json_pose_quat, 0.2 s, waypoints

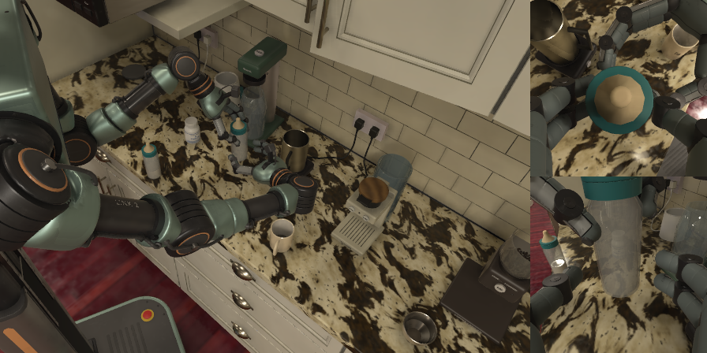R 525 90 1012, -17 96 -24, 98 17 0, 63, tips 0 -41 146, 12 40 147, -12 40 147. L 519 122 1054, 44 -38 -81, -65 -76 0, 36, tips 0 28 145, 12 -25 146, -12 -27 146. Camera 184 -630 1830, 32 57 -75, 90 -44 5
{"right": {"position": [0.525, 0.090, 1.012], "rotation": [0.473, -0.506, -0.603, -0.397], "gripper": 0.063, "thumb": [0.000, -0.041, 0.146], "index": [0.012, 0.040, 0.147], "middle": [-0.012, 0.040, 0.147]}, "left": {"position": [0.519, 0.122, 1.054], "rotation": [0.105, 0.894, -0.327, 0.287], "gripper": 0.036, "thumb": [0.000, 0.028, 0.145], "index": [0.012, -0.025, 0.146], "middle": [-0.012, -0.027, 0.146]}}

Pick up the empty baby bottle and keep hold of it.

{"right": {"position": [0.522, 0.110, 1.006], "rotation": [0.471, -0.506, -0.603, -0.397], "gripper": 0.055, "thumb": [0.000, -0.036, 0.146], "index": [0.012, 0.035, 0.147], "middle": [-0.012, 0.035, 0.147]}, "left": {"gripper": 0.022, "thumb": [0.000, 0.010, 0.139], "index": [0.012, -0.013, 0.143], "middle": [-0.012, -0.014, 0.143]}}
